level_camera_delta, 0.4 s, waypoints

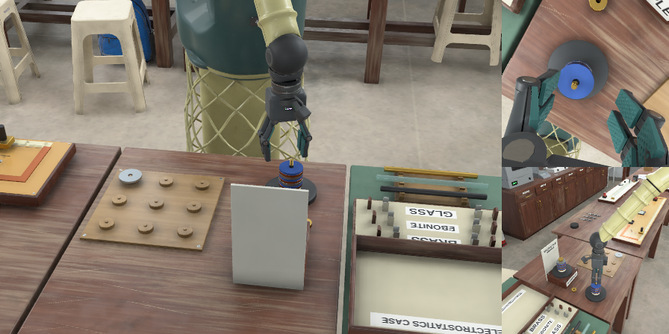R 72 808 1278, 0 100 0, -98 0 -19, 72. Base. Camera 935, 0 56 83, 100 0 0

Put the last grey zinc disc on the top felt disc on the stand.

R337501520500500500500 B500500500
